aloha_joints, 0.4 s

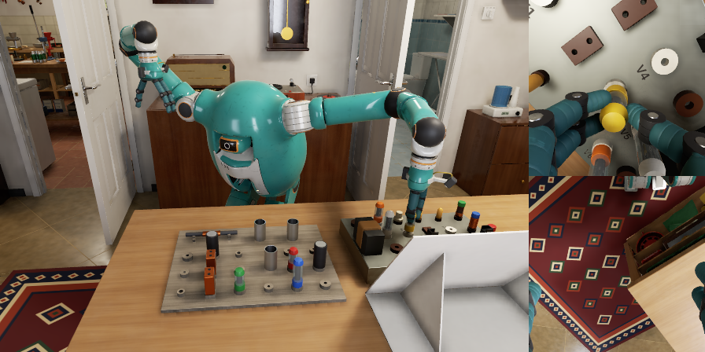R joints 23 134 47 118 -34 96 148, 301 -218 314, 0 0 -100, 0 100 0, 126, tips 0 -75 146, 12 74 147, -12 74 147. L joints 123 131 -101 90 -78 90 -20, 304 653 114, -2 0 -100, 100 -7 -2, 12, tips 0 15 145, 12 -13 146, -12 -15 146. Torso joints 376. Base. Camera 1225 681 610, -81 -41 -41, -46 89 0
[2.139, 2.281, -1.767, 1.579, -1.360, 1.570, -0.341, 0.09, 0.000, 0.015, 0.145, 0.012, -0.013, 0.146, -0.012, -0.015, 0.146, 0.409, 2.347, 0.817, 2.053, -0.601, 1.683, 2.590, 1.00, 0.000, -0.075, 0.146, 0.012, 0.074, 0.147, -0.012, 0.074, 0.147, 0.376, 0.000, 0.000, 0.000]

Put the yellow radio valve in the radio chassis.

[2.134, 2.283, -1.777, 1.583, -1.359, 1.556, -0.341, 0.00, 0.000, -0.009, 0.133, 0.012, 0.005, 0.138, -0.012, 0.006, 0.138, 0.409, 2.347, 0.817, 2.053, -0.601, 1.683, 2.590, 1.00, 0.000, -0.075, 0.146, 0.012, 0.074, 0.147, -0.012, 0.074, 0.147, 0.376, 0.000, 0.000, 0.000]
